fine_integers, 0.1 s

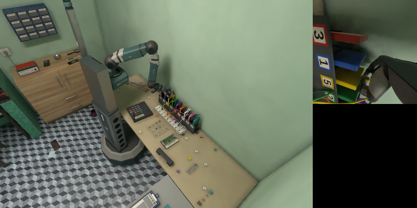R 392 -390 169, 2 -80 -59, 100 -3 6, 1, tips 18 36 107, 19 57 108, 7 45 63. Base. Camera -541 -1028 1249, 51 46 -73, 68 -73 1
39158,-38979,16887,16943,16021,-7908,65,1801,3573,10723,1852,5747,10787,656,4528,6276,0,0,0

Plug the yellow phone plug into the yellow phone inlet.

39171,-38951,16924,16941,16029,-7886,1,1801,4273,10323,1952,5147,10487,658,4451,6327,-15,0,-4
